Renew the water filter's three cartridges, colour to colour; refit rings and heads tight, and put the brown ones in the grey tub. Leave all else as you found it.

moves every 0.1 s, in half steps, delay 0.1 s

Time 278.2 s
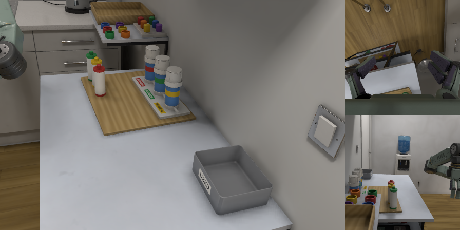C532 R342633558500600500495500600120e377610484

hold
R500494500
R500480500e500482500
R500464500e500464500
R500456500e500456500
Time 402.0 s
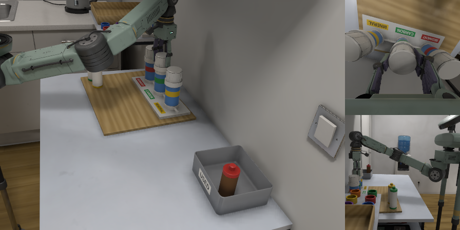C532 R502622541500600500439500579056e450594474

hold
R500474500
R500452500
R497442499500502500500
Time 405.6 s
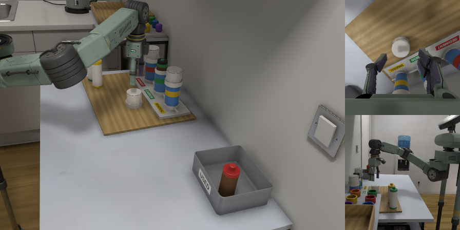C532 R478628521500600500514500599076e437588445

R551426539500512500500
R564444549500512500500
R570466557500512500500
R573486562499512498500
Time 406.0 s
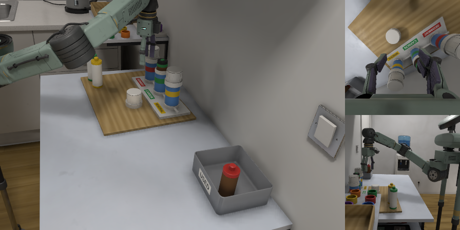C532 R491613532499600500524500597076e442582462

R563502556499510498500
R544518542499508498500
R527522523
R513516510
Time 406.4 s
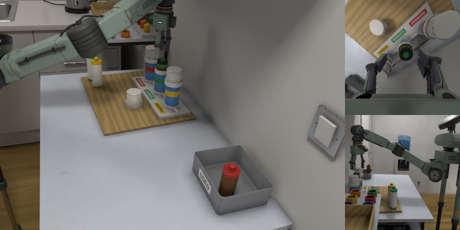C532 R501614541499600500529501596076e446583477

hold
R499504498
hold
hold
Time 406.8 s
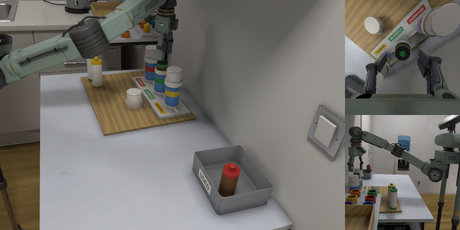C532 R501616541500600500529500596076e446584476

hold
R500520500500500500485
R500538500
R500544500
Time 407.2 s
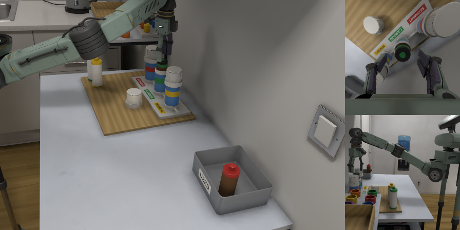C532 R502621541500600500529500596069e447586475

R498538501
R498528501
R500520500
hold
